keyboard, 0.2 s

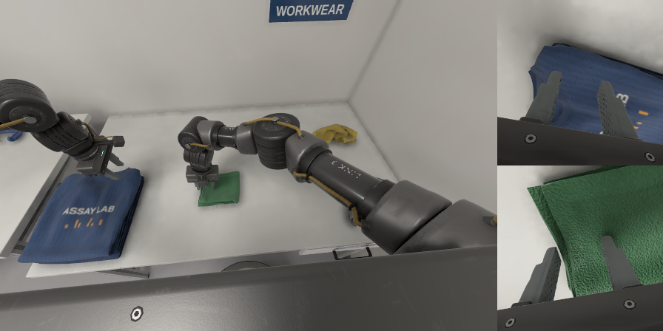R -174 652 351, -9 100 -1, 99 9 9, 45. L -443 510 337, -1 99 14, 9 14 -99, 40. Base. Head -5 55. Camera 1451, 0 82 57, 100 0 0

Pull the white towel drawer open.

R> a9 s1 k1 j3
